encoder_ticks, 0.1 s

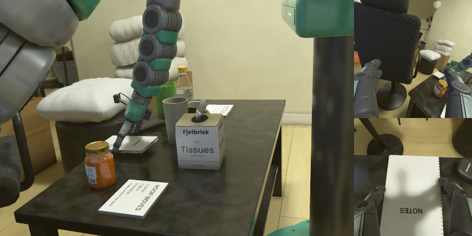R joints -54 27 28 22 25 -8 64, 640 -17 35, 48 -6 -87, -5 -100 3, 114, tips 0 -66 147, 12 61 149, -12 69 147. L joints 56 32 -1 9 76 33 -36, 686 522 294, 61 -79 -7, -78 -61 15, 126, tips 0 75 145, 12 -74 147, -12 -74 147. Camera 206 982 418, 24 -93 -29, -97 -22 -9
1430,2351,2367,2301,2327,1955,2775,114,0,-66,147,12,61,149,-12,69,147,2681,2413,2037,2153,2909,2423,1636,126,0,75,145,12,-74,147,-12,-74,147

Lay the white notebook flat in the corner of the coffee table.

1500,2323,2345,2322,2385,1942,2665,99,0,-56,149,12,59,149,-12,56,150,2681,2413,2037,2153,2909,2423,1636,126,0,75,145,12,-74,147,-12,-74,147
